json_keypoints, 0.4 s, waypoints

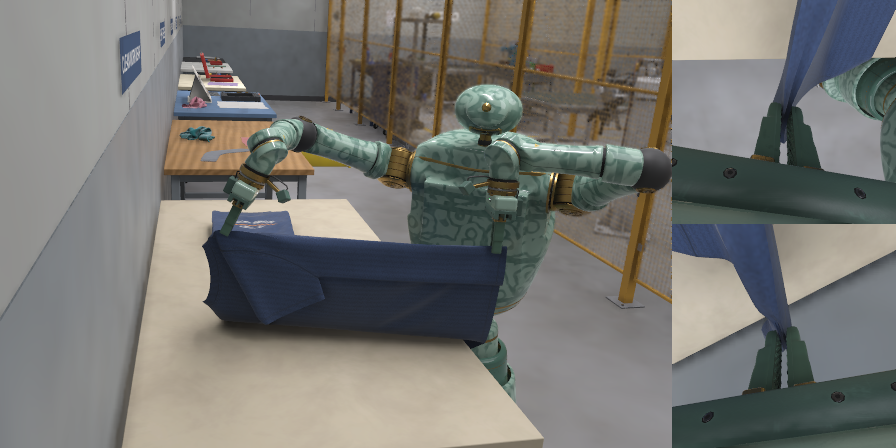R 630 -454 274, 23 -36 -91, 92 37 9, 8. L 408 112 272, 9 3 -100, -92 -37 -10, 8. Base. Camera 1816 332 741, -87 -38 -30, -41 91 5
{"right": {"points": [602.3, -410.7, 383.1, 617.3, -458.6, 273.2, 642.7, -448.4, 275.7]}, "left": {"points": [396.9, 108.4, 391.7, 394.8, 107.1, 270.9, 420.8, 117.5, 273.6]}, "base": [0.0, 0.0, 0.000]}

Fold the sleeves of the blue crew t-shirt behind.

{"right": {"points": [599.8, -406.9, 388.1, 615.4, -454.8, 278.3, 641.4, -444.5, 281.1]}, "left": {"points": [399.6, 114.2, 397.3, 398.6, 113.1, 276.4, 425.1, 123.4, 279.5]}, "base": [-0.1, 0.0, 0.000]}
